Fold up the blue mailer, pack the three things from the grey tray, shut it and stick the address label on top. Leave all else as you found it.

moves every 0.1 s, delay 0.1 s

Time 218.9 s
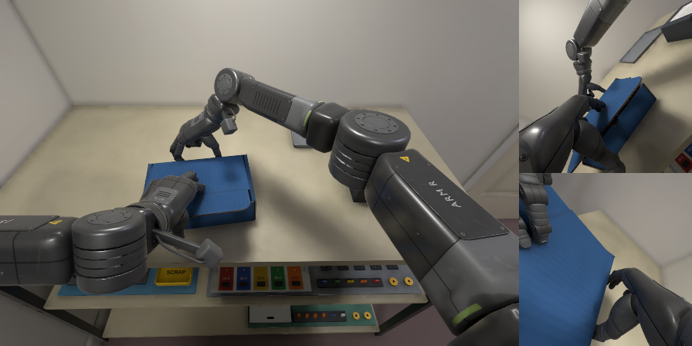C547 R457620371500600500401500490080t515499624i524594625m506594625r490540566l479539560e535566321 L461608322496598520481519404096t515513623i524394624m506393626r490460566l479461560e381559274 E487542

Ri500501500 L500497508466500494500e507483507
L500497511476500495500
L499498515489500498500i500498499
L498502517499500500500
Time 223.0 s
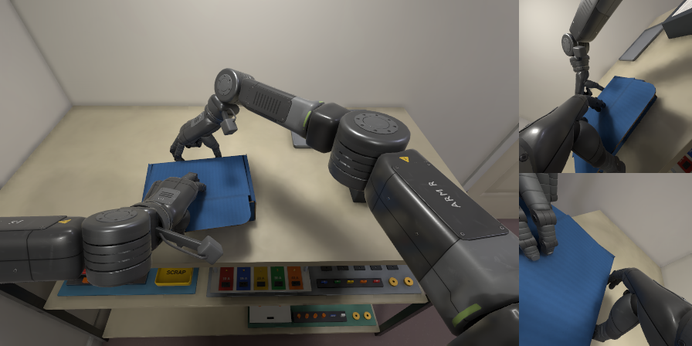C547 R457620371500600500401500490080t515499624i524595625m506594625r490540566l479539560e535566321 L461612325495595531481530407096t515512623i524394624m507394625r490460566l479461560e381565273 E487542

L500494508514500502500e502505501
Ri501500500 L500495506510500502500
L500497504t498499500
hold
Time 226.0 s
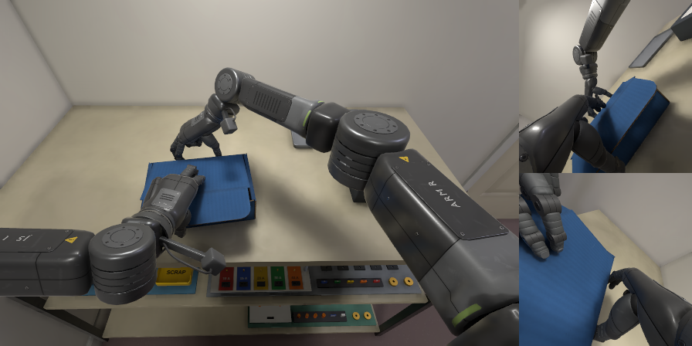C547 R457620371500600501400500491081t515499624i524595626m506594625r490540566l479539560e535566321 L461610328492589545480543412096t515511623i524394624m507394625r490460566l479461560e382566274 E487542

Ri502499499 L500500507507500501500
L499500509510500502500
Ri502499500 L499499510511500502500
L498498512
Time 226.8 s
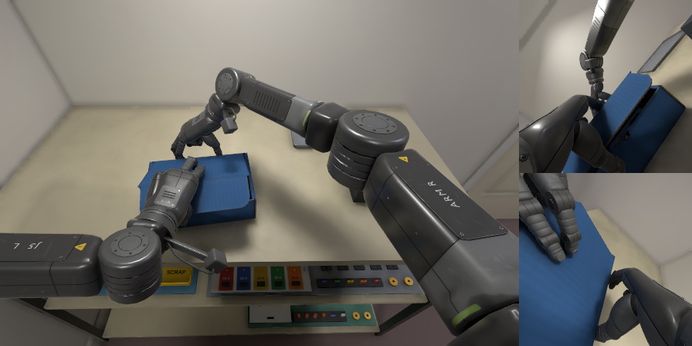C547 R458620372500600501400500491080t513499624i522594625m506594625r490540566l479539560e535566322 L460608333490581557479555419096t516510623i524394624m507394625r490459564l479461560e382569274 E487542

Rt504500501
Ri504500500
Rt505501500i505499500 Lt497498500r500500503
hold
Lt497498500r500501504
Rt506501500
Ri505499500
Rt506500500 Lt497498500r500501505
Ri506500500
Rt506499500
Lr500500505
Rt506499500 Lr500500506
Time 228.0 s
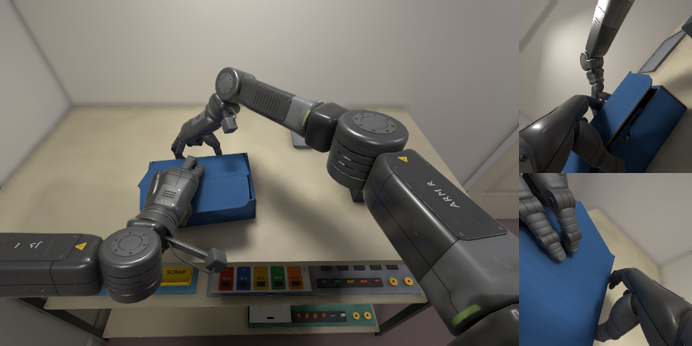C547 R458620372500600501400500491079t515500624i524594625m506594625r490540566l479539560e535566321 L460608333490581558479555419096t515509622i524394624m507394625r490461565l479461560e382569274 E487542

hold
Rt506499500
hold
Rt507498500
hold
hold
Lr499499506
hold
hold
Lr500499507
Rt507498501i505499501 Lt498498500
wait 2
L498502506500500500500
Rt507501500i505498500 L498502509503500500500r500498507
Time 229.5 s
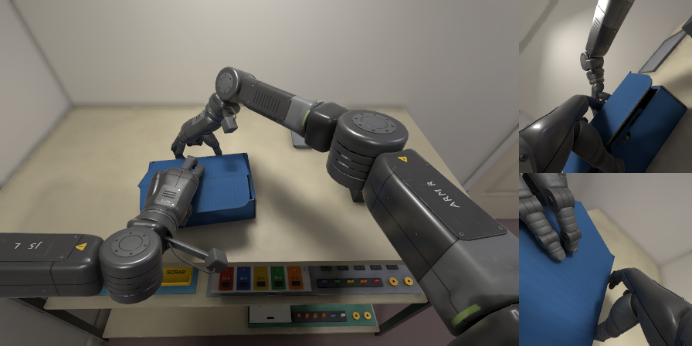C547 R458620372500600501400500491083t515497625i524595626m506594625r490540566l479539560e534566321 L460608333490581558479555419096t515509622i524394624m507394625r490461565l479461560e382569274 E487542

Rt507502500 L497501511504500500500
L497501513e499497500
Ri505498500 L497500514
Rt508501500 L497499515
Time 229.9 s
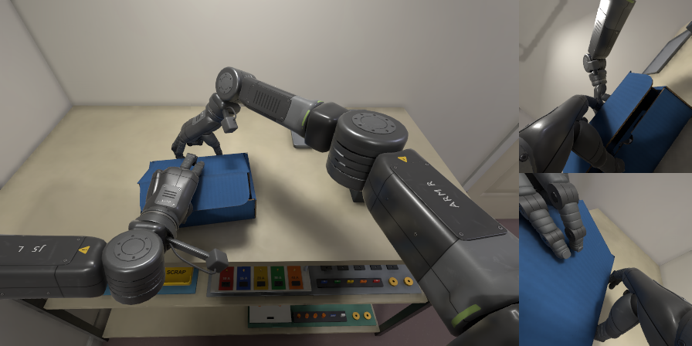C547 R458620373500600501400500492081t514499625i523595626m506594625r490540566l479539560e534566322 L460607336489577562479560422096t515509622i524394624m507394625r490460564l479461560e383569275 E487542

L497502513497501499500r500499509
Ri506498500 L498504511
L498506509496500499500
Rt509500500
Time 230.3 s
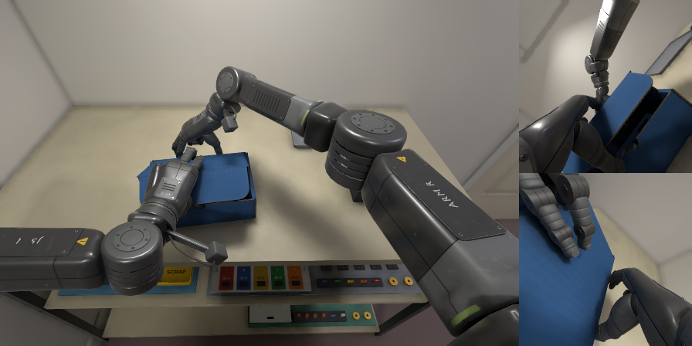C547 R458620373500600501400500492079t514500624i523594625m506594625r490540566l479539560e534566322 L460605337489577563479560423096t516509622i524394624m507394625r490460564l479461560e383568275 E487542

Lr500499510
hold
Rt510499500i507498500
hold
L499507502496501499500r499498511
Rt510498499 L501508492494501499500
L502511486493500499500t498499500
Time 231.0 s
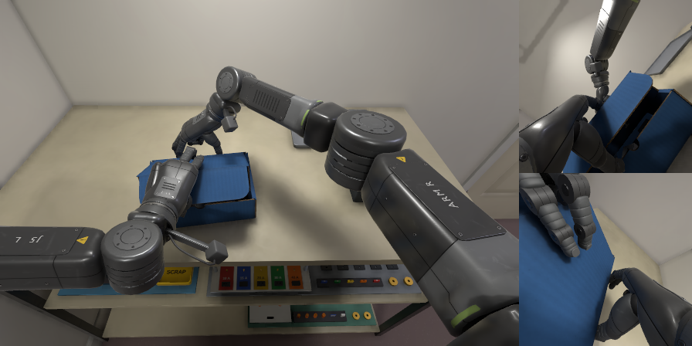C547 R458620373500600500400500492079t515500624i524593625m506594625r490540566l479539560e534566322 L460605336489578561478558422096t515509622i524394624m507394625r490460565l479461560e382568274 E487542

Rt508498500i506500500 L503513484493500499500e499501499
Ri505501500 L503512481493501498500
Rt504499500i503501500 L504507476493502498500t500499500r500499504
Rt501500500i502501500 L504502478490501498500r500500501
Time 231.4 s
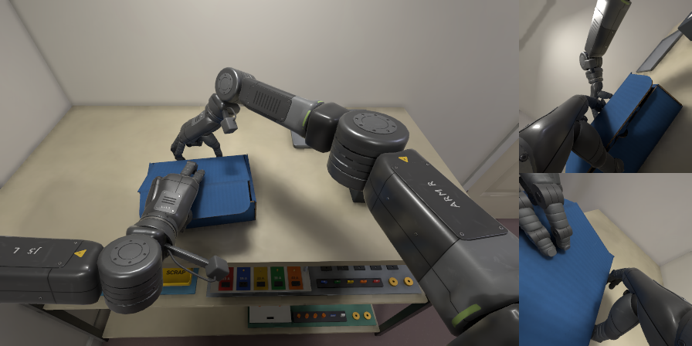C547 R457620371500600500400500490080t522498624i529593625m506594625r490540566l479539560e535566321 L461610328490583555479552417096t514508622i524394624m507394625r490459574l479461560e382570273 E487542

Rt498500500i499501500 L503497484486501497500t501502501r500501498
Rt496501500i498502500 L502495493483500497500t501504501i500502501r500501494
Rt494501500 L501495499482500497500r500501493e498479501
Rt495501500i496501500 L501496502487500498500i500504501
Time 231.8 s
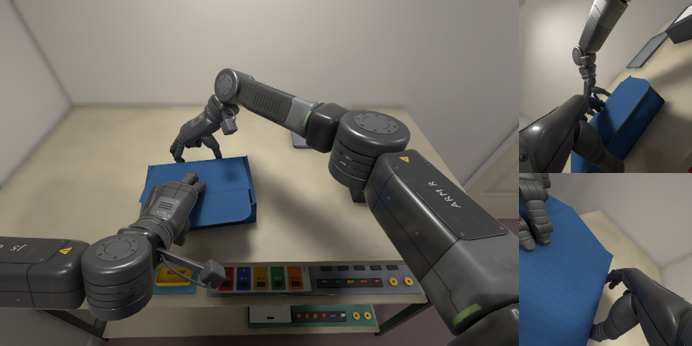C547 R457620371500600500401500490080t520499624i528594625m506594625r490540566l479539560e535566321 L462610323494592538481536409096t515511623i524392623m507394625r490460570l479461560e381565273 E487542

Rt496500500 L501497502493500499500
Li500502501r500500499
hold
Ri499499500
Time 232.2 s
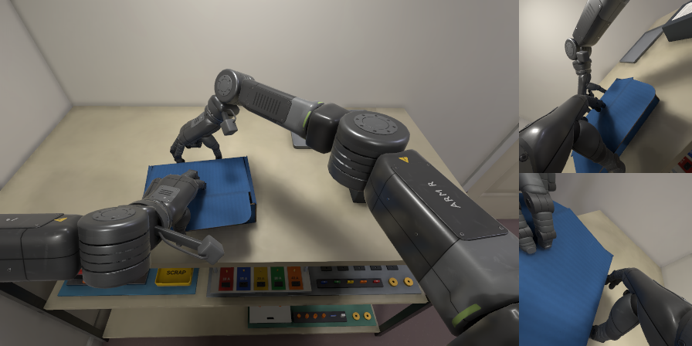C547 R457620371500600500401500490080t515499624i524595625m506594625r490540566l479539560e535566321 L462609323495596529481528406096t515512623i524394624m507394625r490460567l479461560e381563274 E487542

R501499498 L500500499499500500500r500500499
R501499496 L500501499496500500500
R502499495 L500501500493500499500
R502499494 L500500503494500499500i499502500
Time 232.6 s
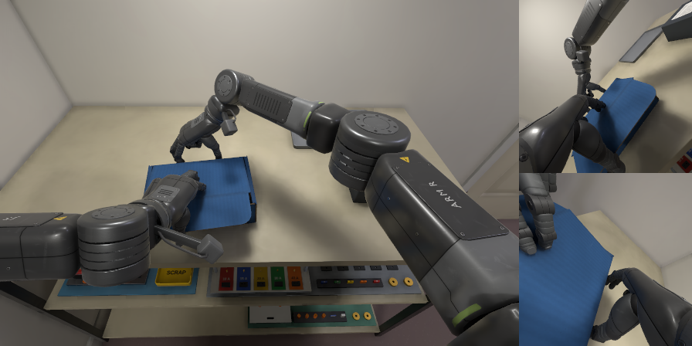C547 R457620370500600501401500490080t515499624i523594625m506594625r490540566l479539560e536566322 L462609323495596527481526405096t515512623i524394624m507394625r490460566l479461560e381562274 E487542

R501499495 L499499506498499500500
L499498507503499501500
Ri501500500 L500496506508500501500i500499500
L499495507512500502500i500498500
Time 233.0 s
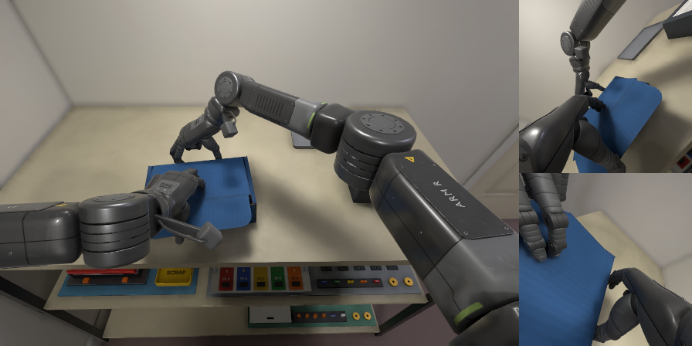C547 R457620369500600501400500490080t514499624i523594625m506594625r490540566l479539560e538566322 L461609325495597525482524405096t516515622i523396624m507394625r490460566l479461560e381562274 E487542

R501499498 L499495507512500502500
Ri502500500 L500496506t499495502
Rt501501501 Lt498493502
Ri502500500 Lt498491503
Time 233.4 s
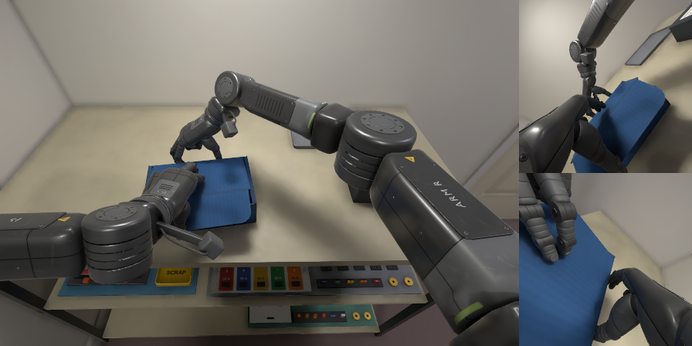C547 R458620369500600501400500490080t514499624i523594625m506594625r490540566l479539560e538566322 L461608328494593536481534408096t517518621i523394624m507394625r490460566l479461560e381564274 E487542

Lt497490503
Ri502500500 Lt497489504
Rt502500500 Lt498489503
hold
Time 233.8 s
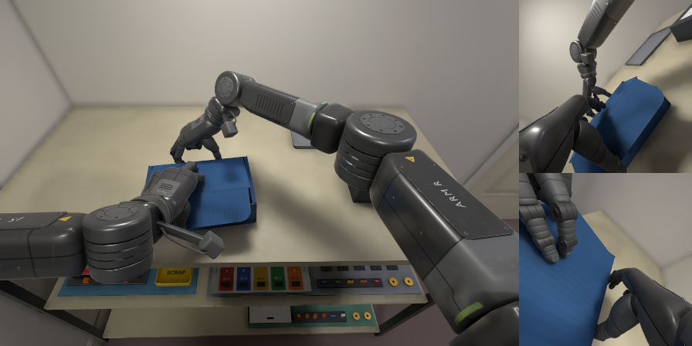C547 R458620369500600500400500490080t514499625i523595625m506594625r490540566l479539560e538566322 L461608328494593536481534408096t515515622i523394624m507394625r490460566l479461560e381564274 E487542

Lt498490503
Lt498491503
hold
Rt501500499 Lt498490503
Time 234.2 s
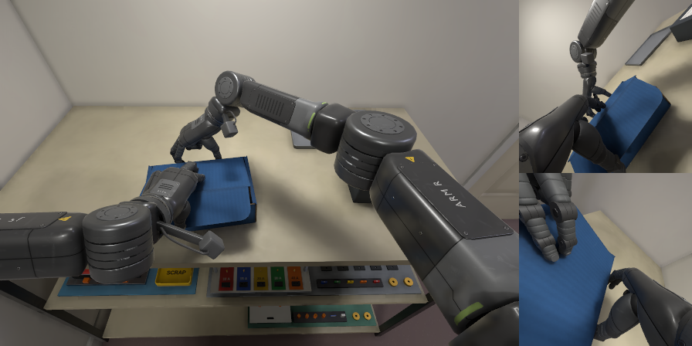C547 R458620369500600500400500490080t515499625i524595625m506594625r490540566l479539560e538566322 L461608328494593536481534408096t515513623i523394624m507394625r490460566l479461560e381564274 E487542

hold
L500499501
Ri502499501
L500499504502500501500t499492502
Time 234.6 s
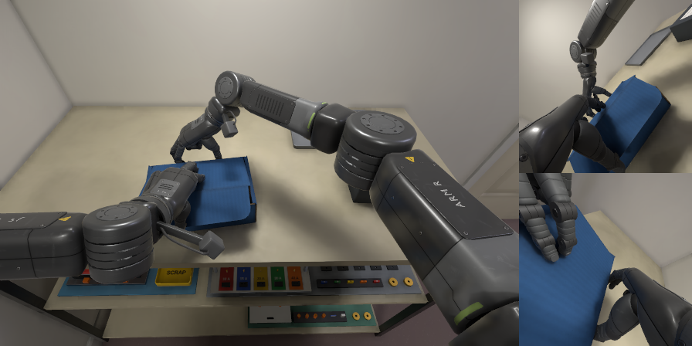C547 R458620369500600500400500490079t515500624i524595625m506594625r490540566l479539560e538566322 L461608328494593536481534408096t515511623i523394624m507394625r490460566l479461560e381564274 E487542

L498498511503500501500
L497498516e500497501
Ri502498500 L497497519500500500500t499492502i501500500e499494501
Rt501499501 L497498520496500499500e501492502
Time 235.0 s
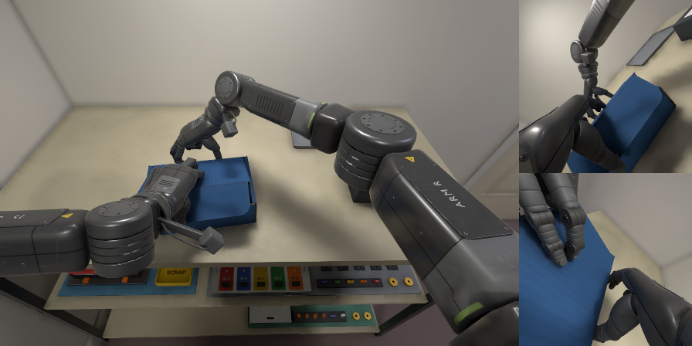C547 R458620369500600501400500491080t515500624i524595626m506594625r490540566l479539560e538566322 L460607332493592538481536409096t516512623i523394624m507394625r490460565l479461560e381563274 E487542

L497498522493500499500
L496500523490500498500t497489503
Rt503500500 L496501524488500497500t495486504r500500504
Ri503500499 L497500520489500497500t496489503r500499502
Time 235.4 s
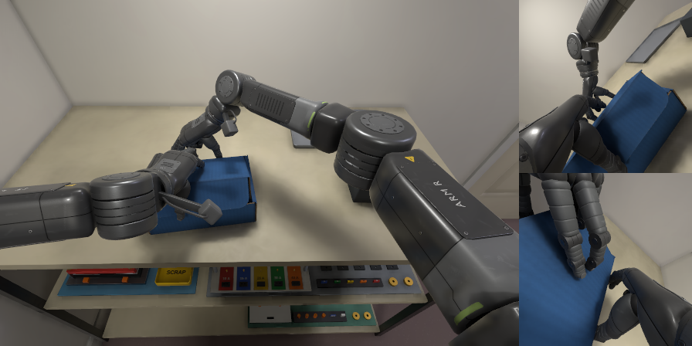C547 R458620369500600500400500491081t514498625i523594626m506594625r490540566l479539560e538566322 L459608339495596527482526405096t516513623i524394624m507394625r490460565l479461560e382559275 E487542

Rt502501500 L498500515492500498500r500499502
L499499510496500499500r500500501
Lt498494501
hold
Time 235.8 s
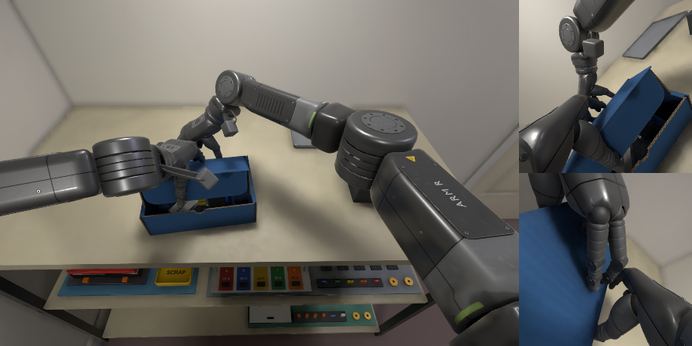C547 R458620370500600501400500491079t514499624i523593625m506594625r490540566l479539560e538566322 L458608344497598518482517403096t514510624i524394624m507394625r490459567l479461560e384558277 E487542

Ri504501500 Lt499495501
Rt503500500
Ri504501501 Lt499495501
Ri504501501 Lt500496501
Rt503499500
L499500500502501500500t500494502i500504501m500505500
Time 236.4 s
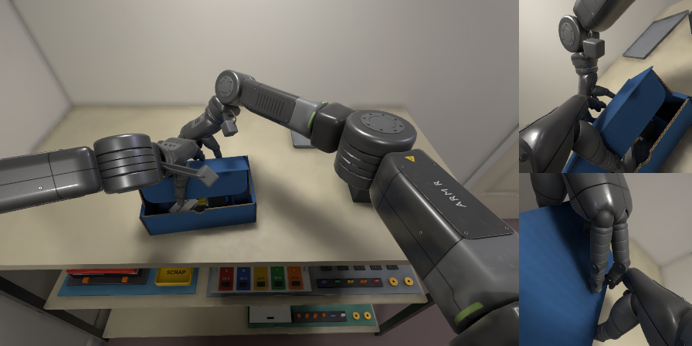C547 R458620369500600500400500491080t515500624i524595626m506594625r490540566l479539560e538566322 L458608344497598518483517403096t514511623i524394624m507394625r490460567l479461560e384558277 E487542

L500498498508502502500t500495501i500510501m500510500
L501495495513502502500i500512500m500513500
L502495493514501502500t500488503i499500500m500501501r500500499l500500499e495506495
L501495493513501502500t500473504i499502502m500504501r500500497l500500498
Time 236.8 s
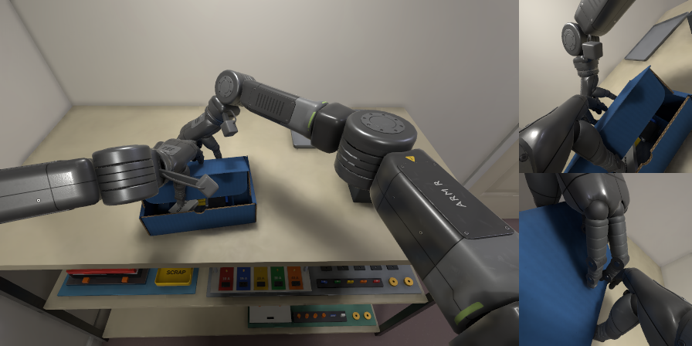C547 R458620369500600500400500491080t516499624i525595626m506594625r490540566l479539560e538566322 L458607343495596529480528406090t515511623i524406626m507405625r490460567l479461560e382560275 E487542

L500496493512500502500t501456501i499512503m499512500l501500497
Ri501499499 L501497492513500502500t502451497i499520503m499519499r500500497
Ri500500499 L501497491516500502500t503462494i499515501r500500497l501499497
Rt499500500i499500499 L502497489519500503500t499512498i501501497m501500500r500500499l501500500
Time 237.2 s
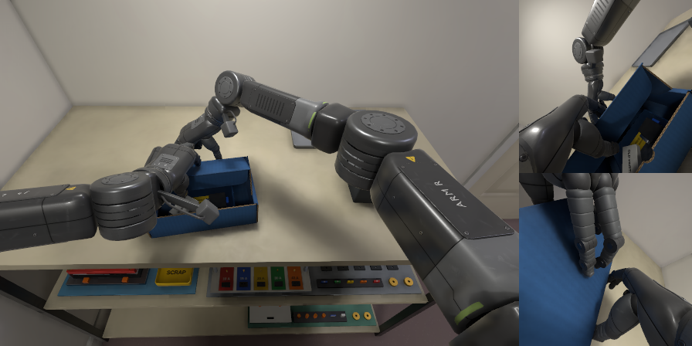C547 R458620369500600500400500490080t517499624i526594626m506594625r490540566l479539560e538566322 L458605342493590543479541411047t516477627i523415629m506415625r490460564l479461557e381563274 E487542

Ri498501500 L502496487524500504500t498528498i502495495r500500503l500500502e499522495
Rt498500500 L502496488521500503500t498539497i502488495m500490500r500500503l500500502e500519496
L500501497500500500500t498530496i500490499m500491500r500500503l500500502e499500499
Ri499500500 L498506507478500497500t498520496r500500502l500500502e499480503
